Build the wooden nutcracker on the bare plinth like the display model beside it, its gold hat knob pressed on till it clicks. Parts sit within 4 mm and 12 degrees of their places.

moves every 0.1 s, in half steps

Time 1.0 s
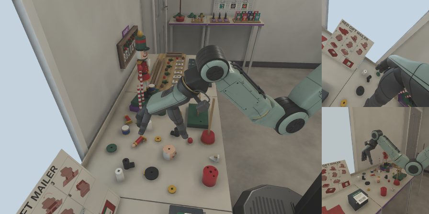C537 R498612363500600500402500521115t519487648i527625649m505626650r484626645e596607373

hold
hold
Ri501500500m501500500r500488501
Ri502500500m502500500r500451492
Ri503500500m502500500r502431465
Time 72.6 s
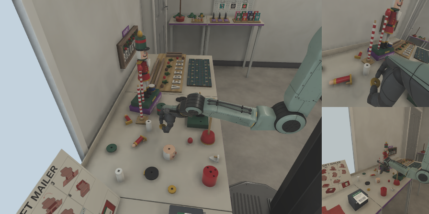C537 R498667433463593491476500597015t523532629i523578631m508554576r487550568e614625392

R537422551t500510495i502489495r500502499
R533422557t500511495i502488494
R532428567500498500500t500513495i502486494
R530436575500496500500t501514494i503485493
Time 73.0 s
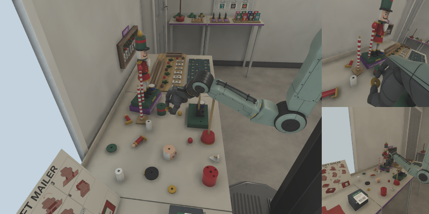C537 R506650445463592491476500597014t522532629i523578631m508554576r487552567e616626393

R526448584500496500500
R523462592500494500500
R524480590500494500500
R521490584502494499500
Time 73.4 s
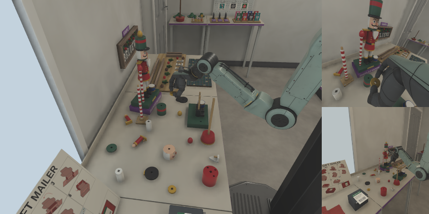C537 R512642464463592488472501596014t522532629i524578631m508554576r487552567e611625399

R516496567502496499500
R512500546502496499500
R507502526
hold
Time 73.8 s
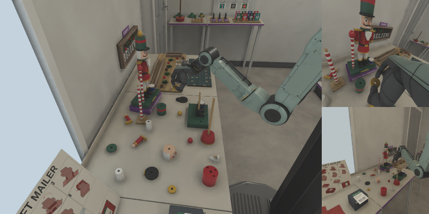C537 R515641475464593488468500595014t522532629i524578631m508554576r487552567e609624403

Rt501513495i502487494
Rt501508496i501491496m500500499
Rt501506497i501493497
B497500500
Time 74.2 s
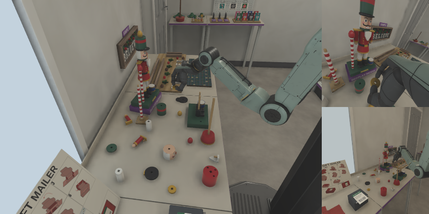C537 R515641475464593488468500595014t523532629i523578631m508554575r487552567e609624403

B487500500
B473500500
B460500500
B453500500
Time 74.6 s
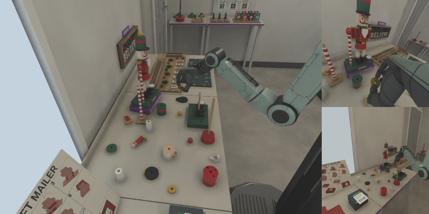C537 R525642473465593488469500595014t523532629i524578631m508554575r487552567e619624401

B450500500
B453500500
B459500500
B470500500
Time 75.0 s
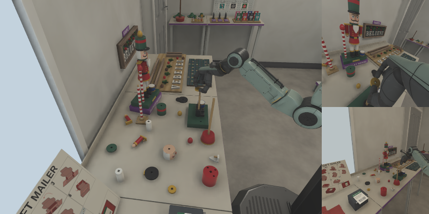C537 R546641469464593488469500595014t523532629i524578631m508554575r487552567e639624396

B484500500
hold
hold
hold
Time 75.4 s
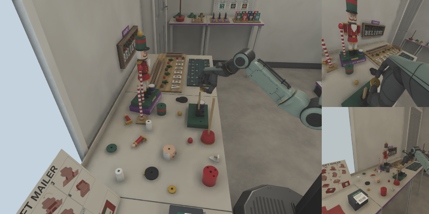C537 R550641468464593488469500595014t523532629i524578631m508554575r487552567e643624396

hold
hold
hold
R498502501
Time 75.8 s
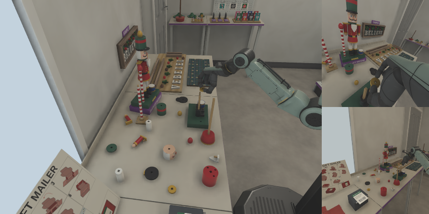C537 R550641468464593488469500595014t523532629i524578631m508554575r487552567e643624396

hold
hold
hold
R506502515500498500500
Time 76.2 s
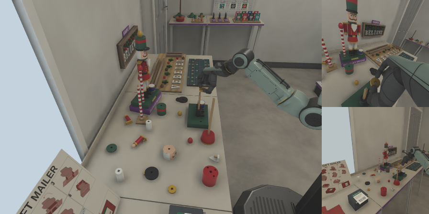C537 R550642468464593488469500595014t523532629i524578631m508554575r487552567e643624396

R506506528500496500500
R507510533500494500500
R506510528500494500500t500506497m500500501
R504506516t500507497i501492496
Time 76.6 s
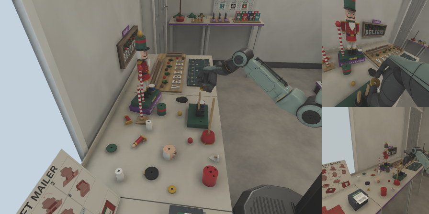C537 R551644474465593486465500594014t523532629i524578631m508554575r487552567e642624399

Rt500506497i501493497
R500500500
hold
hold
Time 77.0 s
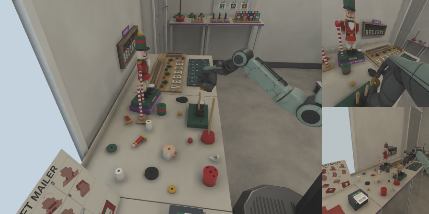C537 R551644475465593487465500593015t523532629i523578631m508554576r487552567e642624399

hold
hold
hold
hold
R494500494503498501500
